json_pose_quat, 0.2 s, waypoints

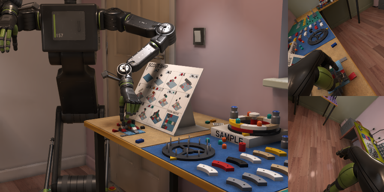R 493 -165 352, 0 0 -100, 100 0 0, 96, tips 15 -12 123, 21 106 124, 4 106 125, -13 107 122, -28 104 102. L 471 281 52, 12 -19 -97, -88 -47 -2, 9, tips 15 -29 124, 16 -64 126, 7 -44 65, -10 -43 58, -22 -41 52. Base. Camera 1983 328 416, -98 2 -17, 3 100 -1
{"right": {"position": [0.493, -0.165, 0.352], "rotation": [0.001, -0.707, -0.707, 0.001], "gripper": 0.096, "thumb": [0.015, -0.012, 0.123], "index": [0.021, 0.106, 0.124], "middle": [0.004, 0.106, 0.125], "ring": [-0.013, 0.107, 0.122], "little": [-0.028, 0.104, 0.102]}, "left": {"position": [0.471, 0.281, 0.052], "rotation": [0.052, 0.852, -0.511, 0.102], "gripper": 0.009, "thumb": [0.015, -0.029, 0.124], "index": [0.016, -0.064, 0.126], "middle": [0.007, -0.044, 0.065], "ring": [-0.010, -0.043, 0.058], "little": [-0.022, -0.041, 0.052]}, "base": [0.000, 0.000, 0.000]}

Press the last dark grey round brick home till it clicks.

{"left": {"position": [0.470, 0.281, 0.060], "rotation": [0.024, 0.857, -0.513, 0.046], "thumb": [0.015, -0.031, 0.124], "index": [0.016, -0.065, 0.125], "middle": [0.007, -0.044, 0.067], "ring": [-0.010, -0.041, 0.062], "little": [-0.022, -0.040, 0.056]}}
